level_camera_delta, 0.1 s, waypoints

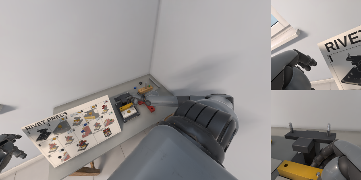R -45 646 436, -57 75 -34, -52 0 86, 22, tips 18 27 123, 25 66 124, 6 65 124, -14 43 56. L -545 490 96, 1 100 1, 82 0 -58, 96, tips 17 13 122, 29 -106 123, 6 -107 125, -18 -107 121. Base. Head -44 47. Camera 1477, 0 73 69, 100 0 0

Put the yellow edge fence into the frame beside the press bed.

R500500499500500500486t502520494i499489497m500490496r500500500 L500500500t500500500m500500500r500500500 B501500500
